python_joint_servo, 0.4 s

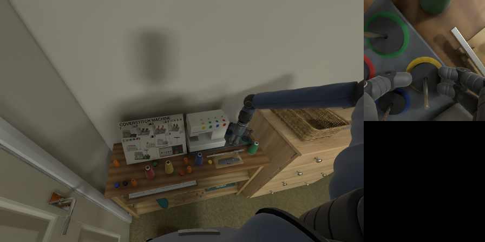R joints 88 63 -122 95 -56 -3 -12, 662 -552 33, -1 1 -100, -69 72 2, 42, tips 0 -32 159, 15 32 161, -15 33 161. Torso joints 823. Base. Camera 136 -27 881, 69 -15 -71, -22 -98 0
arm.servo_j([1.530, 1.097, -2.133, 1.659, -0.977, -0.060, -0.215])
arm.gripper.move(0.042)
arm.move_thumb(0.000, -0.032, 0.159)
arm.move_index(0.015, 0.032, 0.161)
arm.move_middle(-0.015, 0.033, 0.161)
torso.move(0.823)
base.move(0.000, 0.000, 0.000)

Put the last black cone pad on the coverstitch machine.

arm.servo_j([1.523, 1.097, -2.132, 1.658, -0.968, -0.064, -0.217])
arm.gripper.move(0.028)
arm.move_thumb(0.000, -0.028, 0.158)
arm.move_index(0.015, 0.030, 0.161)
arm.move_middle(-0.015, 0.030, 0.160)
